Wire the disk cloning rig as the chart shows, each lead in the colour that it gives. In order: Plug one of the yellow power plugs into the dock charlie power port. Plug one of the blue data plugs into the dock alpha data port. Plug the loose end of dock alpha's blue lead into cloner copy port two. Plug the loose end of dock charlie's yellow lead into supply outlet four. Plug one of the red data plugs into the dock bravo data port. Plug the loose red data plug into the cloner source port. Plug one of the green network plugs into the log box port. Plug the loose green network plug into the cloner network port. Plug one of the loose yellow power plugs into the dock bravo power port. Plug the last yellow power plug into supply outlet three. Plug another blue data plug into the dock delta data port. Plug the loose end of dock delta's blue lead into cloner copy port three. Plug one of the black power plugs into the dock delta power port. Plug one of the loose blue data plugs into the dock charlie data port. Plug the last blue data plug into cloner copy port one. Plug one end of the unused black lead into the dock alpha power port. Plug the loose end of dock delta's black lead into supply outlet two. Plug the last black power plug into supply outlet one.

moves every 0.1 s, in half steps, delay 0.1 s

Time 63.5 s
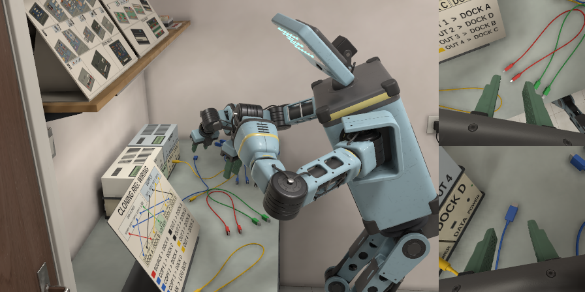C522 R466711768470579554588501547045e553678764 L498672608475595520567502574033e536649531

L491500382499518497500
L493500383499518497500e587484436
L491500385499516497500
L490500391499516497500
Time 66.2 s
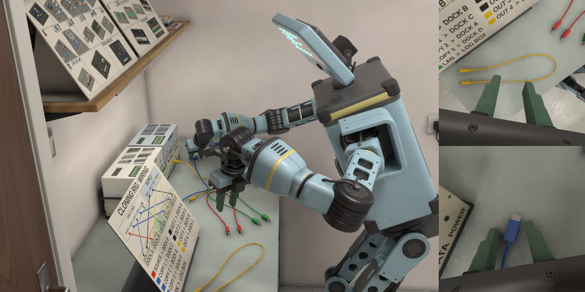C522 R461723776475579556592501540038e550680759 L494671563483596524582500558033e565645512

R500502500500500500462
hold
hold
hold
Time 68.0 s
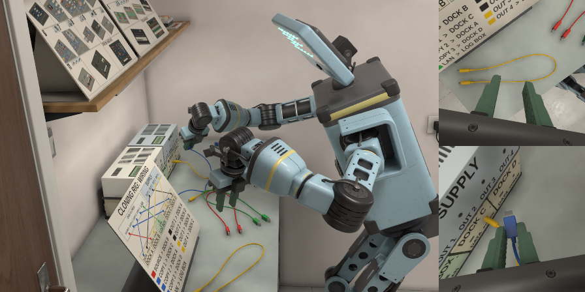C522 R456698743466581547581501558016e541672751 L494672563483596524582500558033e564645512

R486472389497462498500e479490464
R488472387498462499500e479490459
R488472387499462502500e481488458
R488474387499462502500e482488456
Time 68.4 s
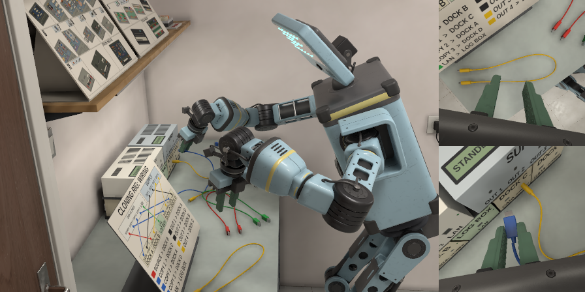C522 R453691716455583532559501580016e535669740 L494671563483596524582500558033e564645512

R486476389499462502500e483486454
R487480392501464503500e484486453
R486484396501464506500e486488454
R485494402501466506500e489494456
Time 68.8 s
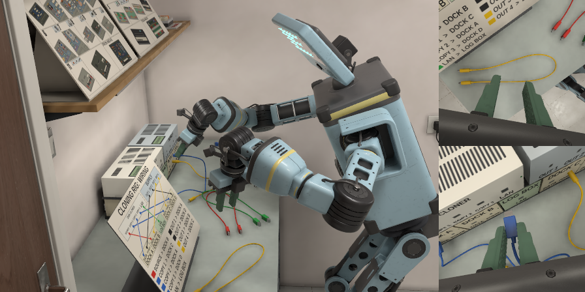C522 R450686695447582521538502592016e532666733 L494671563483596524582500558033e565645512

R482520424499470504500e495506468
R477542453501478503500
R469546481501486503500
R464536500
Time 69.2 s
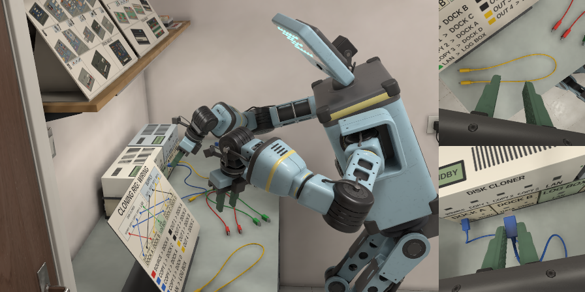C522 R445691678441580509516502599016e531667724 L494672563483596524582500558033e564645512

R467522506499498502500
R473508504
R486502503
R496500502
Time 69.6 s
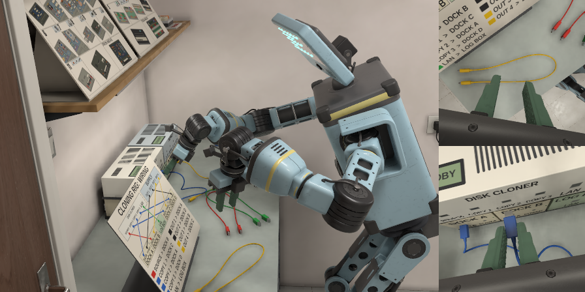C522 R439695679440579507515502599016e531667722 L494672563483596524582500558033e564645512

hold
hold
R492500502501500498490
R484502501501500496500
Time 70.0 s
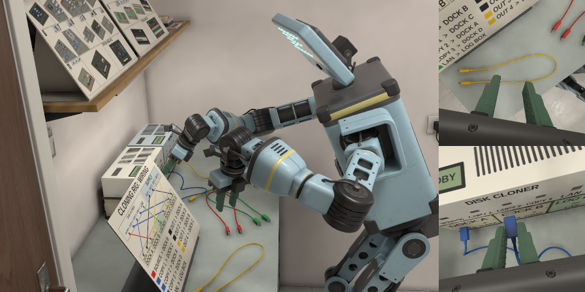C522 R438695679440580507515502599016e530666721 L494671563483596524582500558033e564645512

R482500502
R482500502
R481500504
R478500504
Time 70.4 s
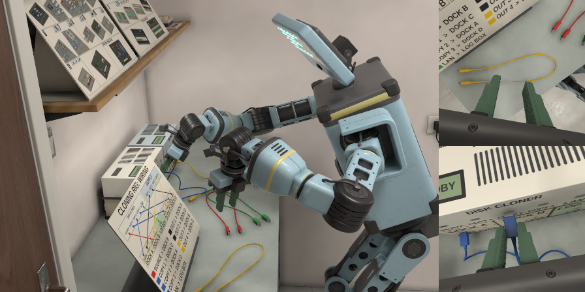C522 R435695679442581507515502599016e529663717 L494671563483596524582500558033e564645512

R475500505
R474500506
hold
R479502505
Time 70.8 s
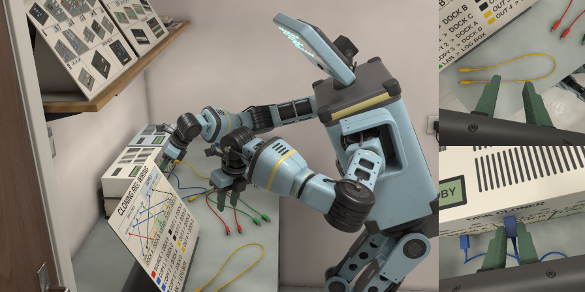C522 R433695679443582507515501599016e529662715 L495671563483596524582500558033e565645512

hold
R482502505
R491502503
R499502502
R502500501
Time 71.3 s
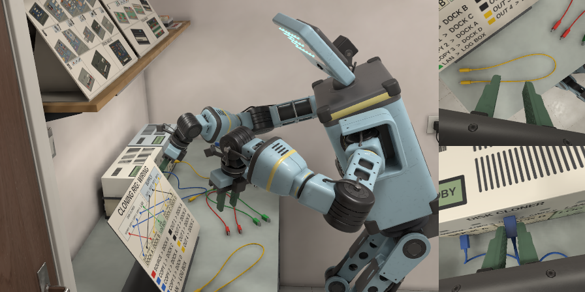C522 R433695679442581507515502599016e529663716 L494671563483596524582500558033e564645512

R504500501
R504500501
hold
hold
R492500502
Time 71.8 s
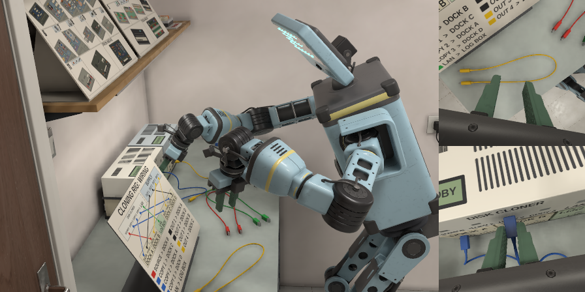C522 R433695679441580507515502599016e529664717 L494672563483596524582500558033e564645512

R481500504
R478500504
R479500505
R488500504
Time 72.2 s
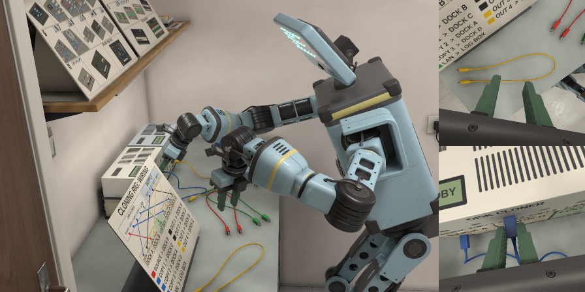C522 R433695679443582507515501599016e529662714 L495671563483596524582500558033e565645512

R496500502501500506517
hold
R497502501
hold
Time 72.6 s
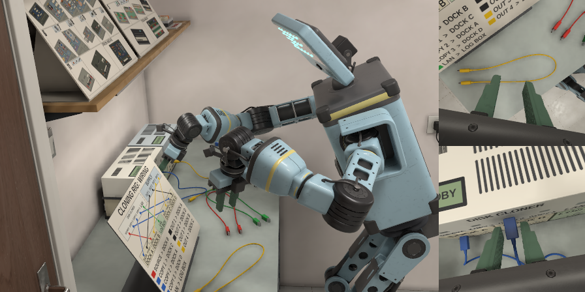C522 R433695680442581508515501599033e529663716 L494672563483596524582500558033e564645512

R503496499
R513482499
R528466498500498500496
R549454502502484494500e503496553
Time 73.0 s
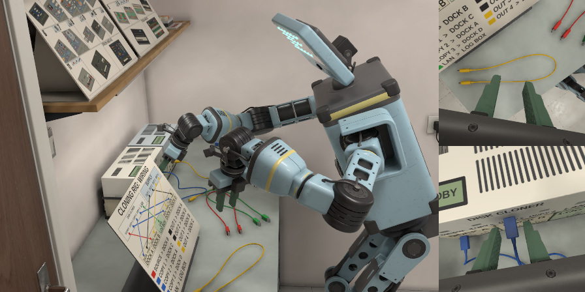C522 R435692679441580508514501599033e529663718 L494672563483596524582500558033e564645512

R565454511502470489494
R571466520503456488500
R572484523505444486494
R568494525505438486500
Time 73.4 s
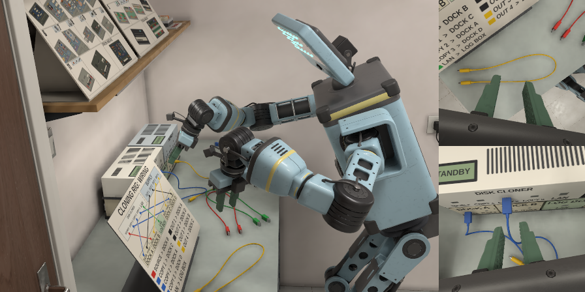C522 R448684682445584495490499599017e532665735 L494672563483596524582500558033e564645512

R565498525502438487493
R565504525500438490500
R562510523499436494497
R558524515497436498500e534520557
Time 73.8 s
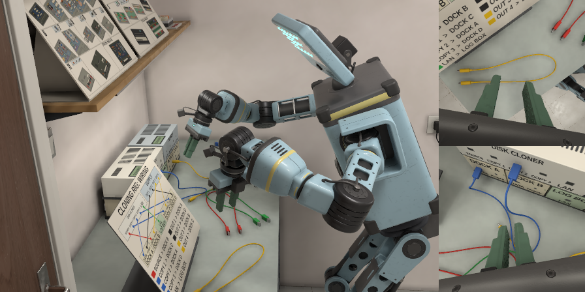C522 R461683687456587477452499588010e536667745 L494672563483596524582500558033e564645512

R549540507496440499495
R530562491494452501500
R509576477494468501500
R493580468497484501500
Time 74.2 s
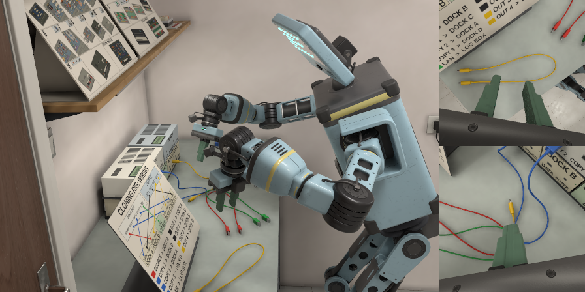C522 R471693687470586458419499558000e544675754 L494671563483596524582500558033e564645512

R484570467
R483556471
R486542481
R492524490
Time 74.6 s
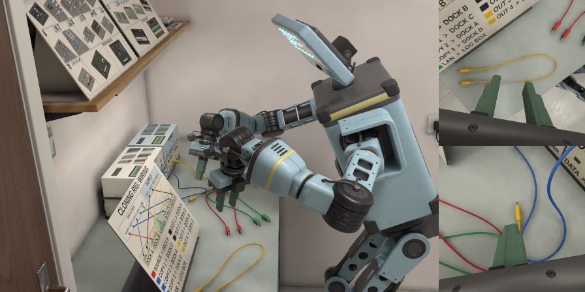C522 R467707681471585457416500555000e543680748 L494672563483596524582500558033e564645512

R498508496
hold
hold
hold
R497510498500504500500
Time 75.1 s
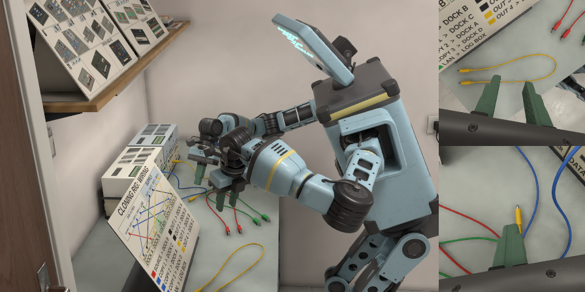C522 R467709680471585457416500555000e543680747 L494672563483596524582500558033e564645512

R491522496500508500500
R487534494500510500500
R486538493500512500500
R487534494500510500500
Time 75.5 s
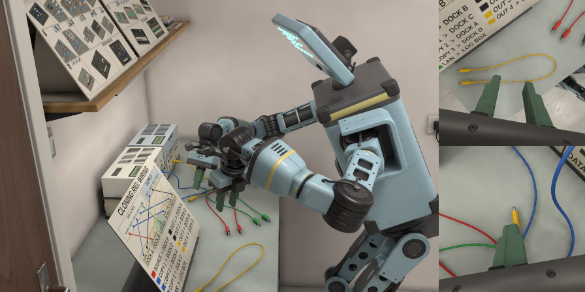C522 R464716679468585459420500561000e543683745 L494672563483596524582500558033e564645512

R492524494500508500520
R494512498
hold
hold
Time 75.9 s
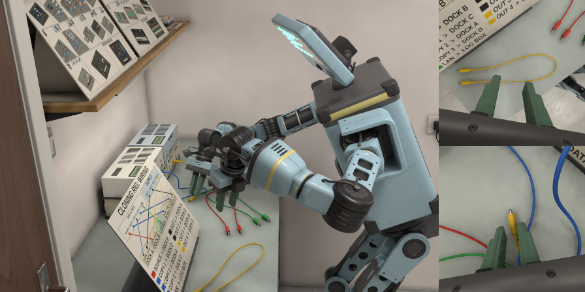C522 R463719678467585460423500563020e543684743 L494672563483596524582500558033e564645512

R501500498
R498510496
R494520491
R494520491
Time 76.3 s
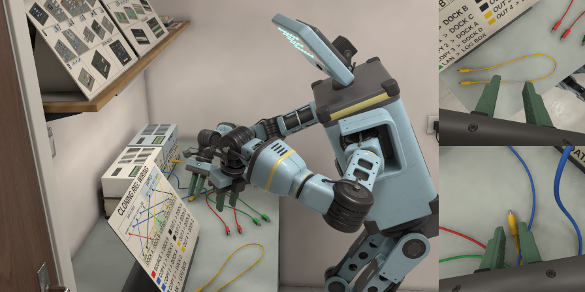C522 R463721678467585460423500563020e543685742 L494672563483596524582500558033e564645512

R495514494
R498508499
R500504500
hold
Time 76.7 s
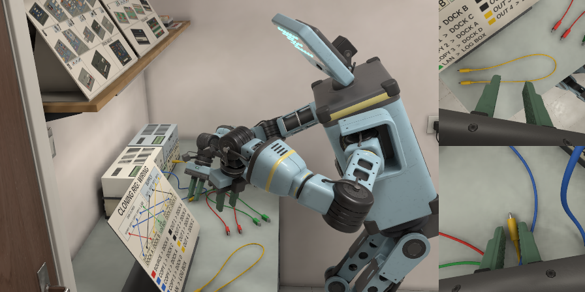C522 R462723677467585460423500563020e543685741 L494671563483596524582500558033e564645512

R500502500501500498480
hold
R500502500500500500500
hold
hold
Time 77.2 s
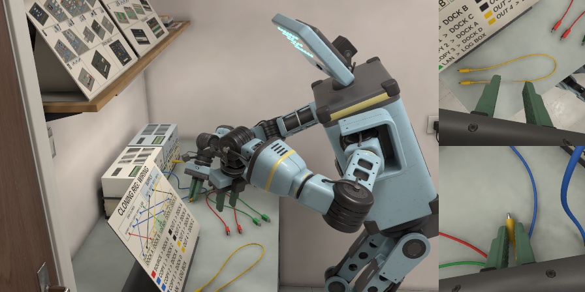C522 R462723677467585460423500563011e543685741 L494672563483596524582500558033e564645512

hold
R500482500500500500506
R500460500
R498436499
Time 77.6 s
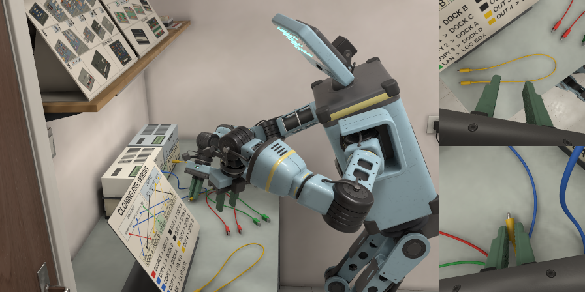C522 R462719677467585460423500563011e542684741 L494672563483596524582500558033e564645512

R500426500
R501420503500502500500e484460509
R499418509
R498418521501506498500
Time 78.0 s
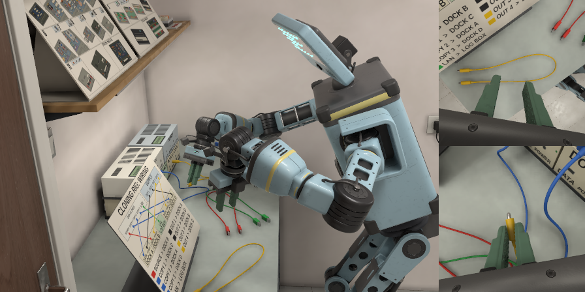C522 R462702677466585460423500564011e539676743 L494671563483596524582500558033e565645512

R500422536501512496500
R499428558502518497500
R500440578502524497500
R500456595503528495500
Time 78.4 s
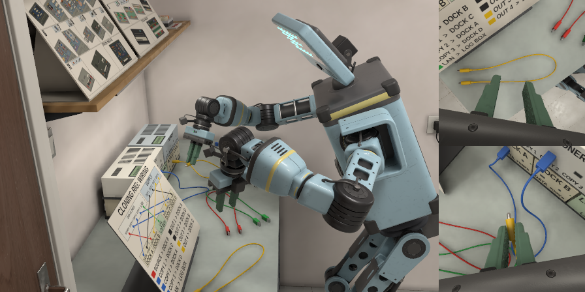C522 R462687689464587465432501573011e539669749 L494672563483596524582500558033e565645512

R500470607503532495500
R498482613502534497500
R499490615502536497500
R498496620501538498500e533490554
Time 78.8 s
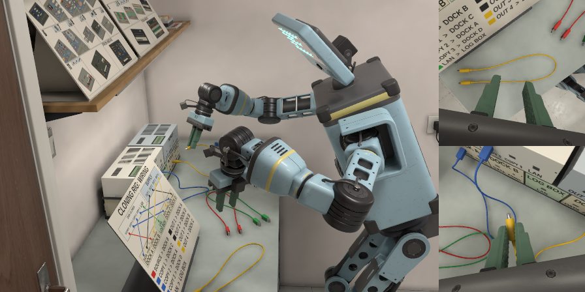C522 R462682710460588475449502586011e543667757 L494672563483596524582500558033e565645512

R500498621503538499500
R501498619503538499500
R500498616502536501500
R500502616501536503500
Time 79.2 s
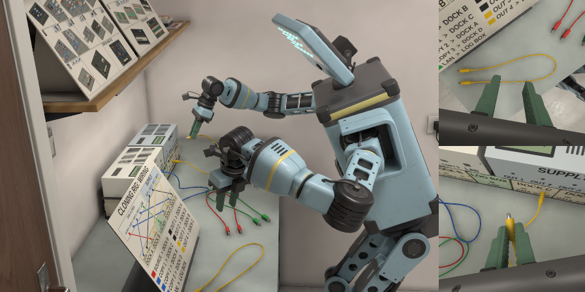C522 R462682739455589489478501598011e551665770 L494671563483596524582500558033e565645512

R500504614501536503500
R496508609502536504500
R494516600501534506500
R490536578499528504500
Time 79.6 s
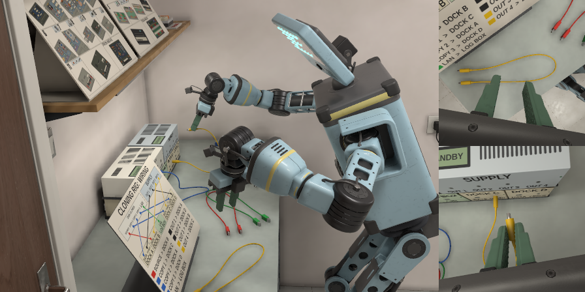C522 R461684762451587502504500600011e557665775 L494671563483596524582500558033e565645512

R484552552499520504500
R472550527501512503500
R463540511502506501500
R465520505
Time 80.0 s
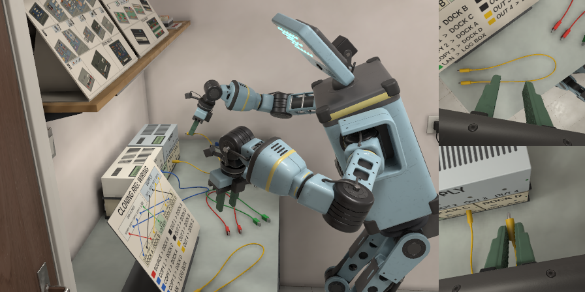C522 R456694770450586507515501599011e556668773 L494671563483596524582500558033e564645512

R473508504
R484502501
hold
hold
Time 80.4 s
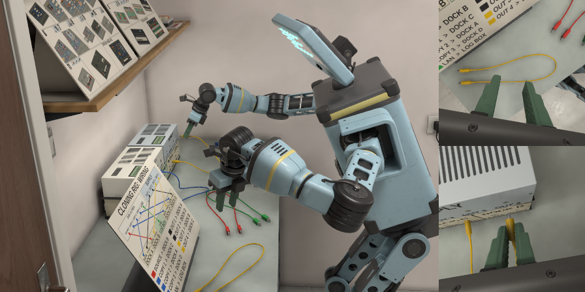C522 R452695770450586507515500599011e554667771 L494672563483596524582500558033e564645512

hold
R492500502499502502490
R482500502
R479500503
R479500503
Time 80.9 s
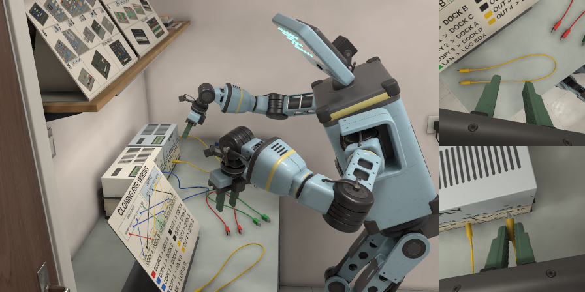C522 R450695771450586507516501599011e551666769 L494672563483596524582500558033e564645512

R479500503
R479500503
R479500503501500503500
R476500503
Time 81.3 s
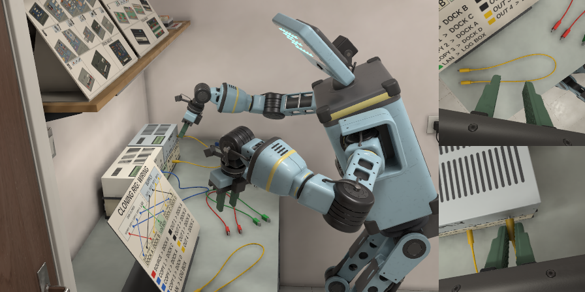C522 R447695771451587507516501599011e548665766 L494671563483596524582500557033e564645512

hold
R483500503
hold
hold
R492500502e506498509
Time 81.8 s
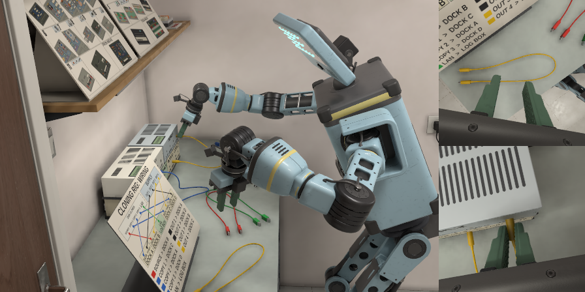C522 R446695771451587507516501599011e547664765 L494671563483596524582500557033e564645512

R500500500
R506500499
R507500497
hold
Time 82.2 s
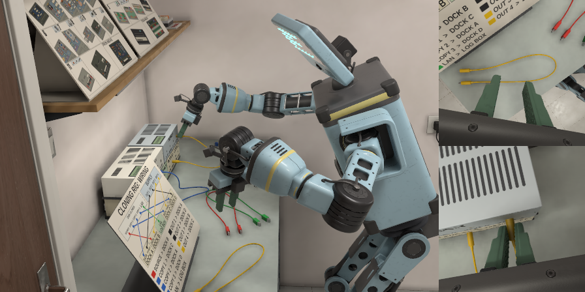C522 R446695771449586507516501599011e549665768 L494672563484596524582500558033e564645512

hold
R496498499
R490498500
R487498501
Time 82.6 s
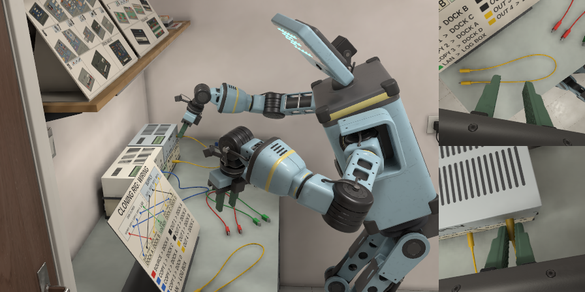C522 R446695771450586507516501599011e548664766 L494671563483596524582500558033e564645512

hold
R494500501
R499500502499500504518
hold
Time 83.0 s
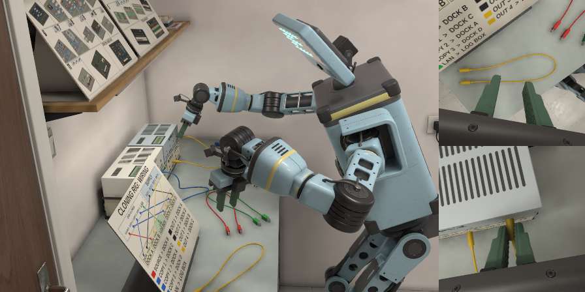C522 R446695771450586507516501599011e548664767 L494671563483596524582500557033e564645512

R500500500
hold
R503496499 L501502503500502500500
R511482498 L500516522500506500500
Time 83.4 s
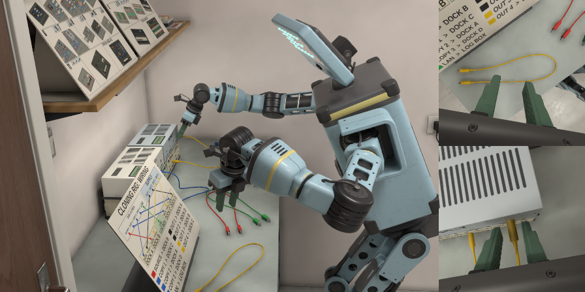C522 R446695771449586507516501599029e549664767 L494672563483596524582500557033e564645512

R524466497501498498500 L501532544501512498497
R545454494502492497500 L504546566503518499500
R566450492502484494500 L505556578502522501500
R584456490504476491500 L506560584502524501500e462520520
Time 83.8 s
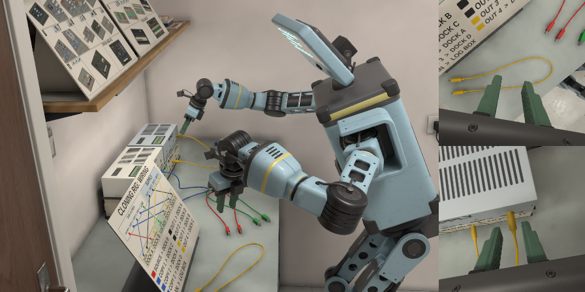C522 R453687770450586506512500599029e554663773 L494679574486595527587499549030e559649514

R596466488503470488500 L506560584503524499500
R602474485505464486500 L505558581503522502500
R604474486505462486500e560484546 L505558578503522502497
R608478484502460487500 L504558575503520502500
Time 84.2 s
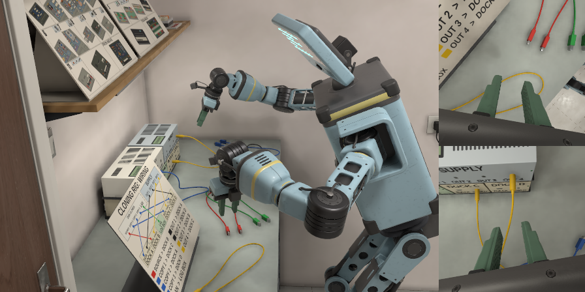C522 R473679767456590499489496599029e567662783 L495692592490595530594499533029e550655520

R609480485501458488500 L502558572503518499500
R609482485501456488500 L503558563503516499500
R609480485499456487500 L501552552502512501500
R605482485498458489500 L501546534502506501500
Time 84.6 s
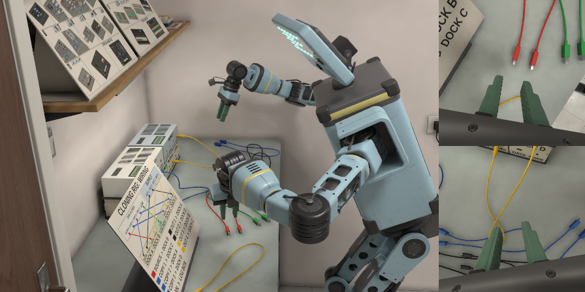C522 R496675764465593489459496591029e582658792 L496705606495594533598499520027e543663527

R598482485498462492500 L499536519502502501500
R581484488497468493500 L498520506
R562488491499476494500 L499506502
R532496495498486496500 L500502500
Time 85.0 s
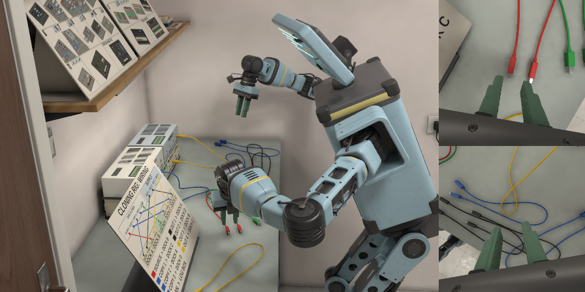C522 R515671761474595481437498578029e594654796 L496711610495594534598499518027e543665528

R511498498
hold
hold
hold
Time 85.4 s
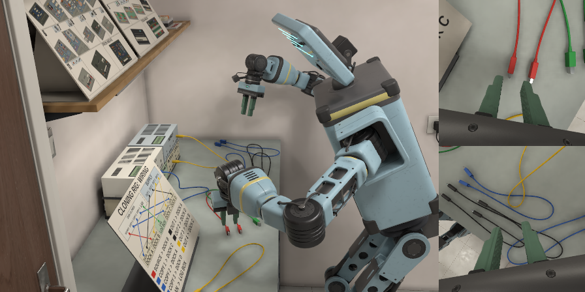C522 R518671760476595480434500575029e595653796 L496711610495594534598499518027e543665528

hold
L498520503499502502496
L498540506499502502494
L499552509500502500500
L497550512500502500500
